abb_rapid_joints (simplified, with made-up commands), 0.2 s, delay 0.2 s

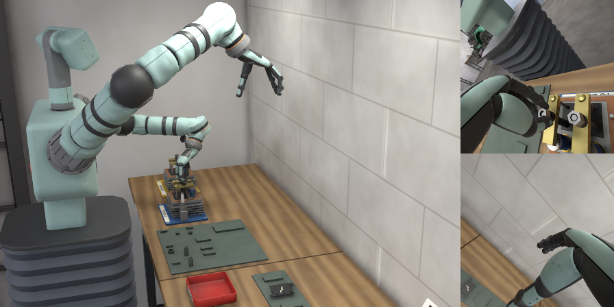R joints 130 79 -96 89 -106 95 -172, 486 -283 1464, 0 0 -100, 100 0 0, 81, tips 13 -10 103, 18 89 104, 3 90 105. L joints 36 61 -35 83 150 -128 -65, 381 344 1024, 0 -1 -100, 69 72 -1, 7, tips 15 -29 104, 22 -50 106, 4 -47 105. Torso joints 405. Base. Camera 85 -1640 1756, 22 93 -30, 97 -24 -3
T_ROB_R: MoveAbsJ [130.1,78.9,-95.6,88.9,-105.8,94.9,-172.4], v10, fine, tool0;
T_ROB_R: g_MoveTo 80.6;
T_ROB_R: Set_thumb [12.6,-10.3,103.3];
T_ROB_R: Set_index [17.8,89.0,104.3];
T_ROB_R: Set_middle [3.4,89.6,105.3];
T_ROB_L: MoveAbsJ [35.6,61.1,-35.5,83.1,149.6,-128.2,-65.2], v10, fine, tool0;
T_ROB_L: g_MoveTo 7.1;
T_ROB_L: Set_thumb [14.8,-28.6,104.1];
T_ROB_L: Set_index [21.5,-49.8,105.8];
T_ROB_L: Set_middle [3.8,-46.9,105.2];
Set_torso [404.6];
Set_base [0.0,0.0,0.0];

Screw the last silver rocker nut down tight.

T_ROB_R: MoveAbsJ [129.9,78.8,-95.7,88.7,-105.7,94.8,-172.5], v20, fine, tool0;
T_ROB_L: MoveAbsJ [17.5,65.9,-19.6,95.7,130.4,-92.9,-45.1], v400, fine, tool0;
T_ROB_L: g_MoveTo 21.6;
T_ROB_L: Set_thumb [13.7,-21.1,104.4];
T_ROB_L: Set_index [20.7,-57.2,105.8];
T_ROB_L: Set_middle [4.3,-56.8,105.3];
